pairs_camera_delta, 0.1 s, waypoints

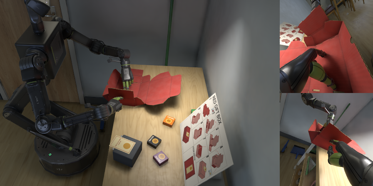R -152 109 1460, 9 52 85, 37 -81 45, 38, tips 26 84 88, 25 134 108, 5 141 113, -10 38 59, -22 37 55. L -100 -42 1676, 0 76 65, -18 -64 75, 96, tips 15 13 123, 23 -106 124, 6 -106 125, -10 -40 66, -22 -39 60. Base. Camera 1888, 2 -74 -67

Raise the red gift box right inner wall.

R: position x=+6 y=-25 z=+31 rotation rx=-8.1 ry=-2.7 rz=+2.0 grip=-1 thumb thumb_x=+0 thumb_y=+0 thumb_z=+0 index index_x=+1 index_y=+1 index_z=-1 middle middle_x=-2 middle_y=-2 middle_z=+1 ring ring_x=+0 ring_y=+0 ring_z=+1 little little_x=+1 little_y=+1 little_z=+0 | L: position x=-4 y=+7 z=+11 rotation rx=+3.3 ry=-0.6 rz=+1.3 grip=-7 thumb thumb_x=+0 thumb_y=-2 thumb_z=+1 index index_x=+1 index_y=+0 index_z=+0 middle middle_x=+1 middle_y=+6 middle_z=+2 ring ring_x=+0 ring_y=+0 ring_z=+0 little little_x=+0 little_y=+0 little_z=+1 | base forward=+0 left=+1 turn_left=+0.0
